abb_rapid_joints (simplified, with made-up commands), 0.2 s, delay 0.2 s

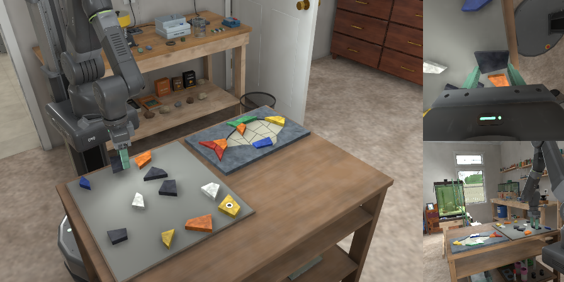R joints 1 35 111 0 34 -75, 427 -73 55, 0 0 -100, -96 27 0, 62. Torso joints 483. Base. Camera 1300 -426 719, -65 52 -56, 64 77 -3
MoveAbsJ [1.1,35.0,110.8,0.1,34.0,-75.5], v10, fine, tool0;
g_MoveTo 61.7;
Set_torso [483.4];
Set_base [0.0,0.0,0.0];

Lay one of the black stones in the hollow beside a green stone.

MoveAbsJ [-14.3,34.4,107.7,-0.5,38.0,-42.4], v400, fine, tool0;
g_MoveTo 51.9;
Set_base [0.0,0.2,0.0];
